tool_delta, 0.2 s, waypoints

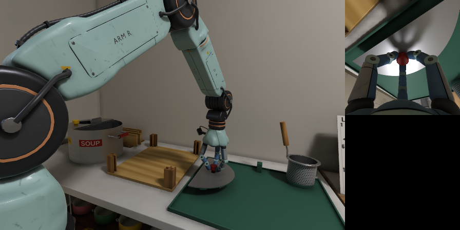R 164 310 657, -1 100 0, 100 1 6, 21, tips 0 -18 146, 16 10 146, -16 9 146. Base. Camera 1200, 0 17 98, 100 -3 0

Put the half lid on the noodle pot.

R510482447499499499499t500530480i464477468m535479470
